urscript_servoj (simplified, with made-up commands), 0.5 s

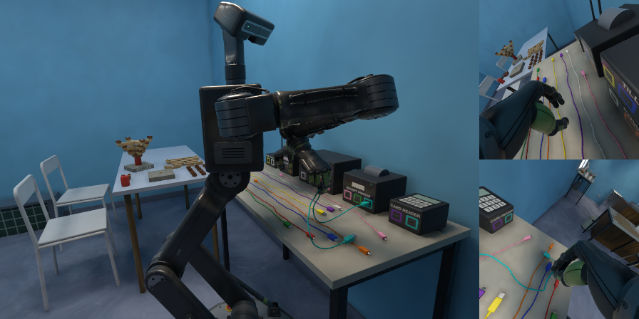R joints 96 -2 -108 127 -96 110 14, 283 -33 144, 12 7 -99, 47 -88 0, 0, tips 15 43 124, 23 49 125, 6 51 124, -10 43 56, -22 42 51. L joints 99 72 -133 139 -107 107 21, 211 391 95, 3 13 -99, 61 -78 -8, 27, tips 15 -26 124, 23 -68 125, 6 -68 125, -10 -40 66, -22 -39 59. Torso joints 425. Base. Camera 91 -815 444, -8 97 -24, 100 7 -5
right: servoj([1.6731, -0.0302, -1.8862, 2.2236, -1.6781, 1.9119, 0.2472])
right: rq_move(255)
right: set_thumb([0.015, 0.043, 0.124])
right: set_index([0.023, 0.049, 0.125])
right: set_middle([0.006, 0.051, 0.124])
right: set_ring([-0.010, 0.043, 0.056])
right: set_little([-0.022, 0.042, 0.051])
left: servoj([1.7307, 1.2576, -2.3241, 2.4207, -1.8718, 1.8695, 0.3579])
left: rq_move(182)
left: set_thumb([0.015, -0.026, 0.124])
left: set_index([0.023, -0.068, 0.125])
left: set_middle([0.006, -0.068, 0.125])
left: set_ring([-0.010, -0.040, 0.066])
left: set_little([-0.022, -0.039, 0.059])
set_torso([0.425])
set_base([0.000, 0.000, 0.0000])

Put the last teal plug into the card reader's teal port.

right: servoj([1.5909, 0.0110, -2.1501, 2.3782, -1.8738, 1.8108, 0.4258])
right: set_thumb([0.015, 0.050, 0.122])
right: set_index([0.022, 0.046, 0.124])
right: set_middle([0.005, 0.049, 0.123])
right: set_ring([-0.011, 0.044, 0.055])
right: set_little([-0.021, 0.041, 0.051])
left: servoj([1.7272, 1.2553, -2.3255, 2.4183, -1.8747, 1.8660, 0.3586])
left: rq_move(183)
left: set_index([0.024, -0.068, 0.125])
left: set_middle([0.006, -0.069, 0.125])
left: set_little([-0.022, -0.040, 0.059])
set_torso([0.426])
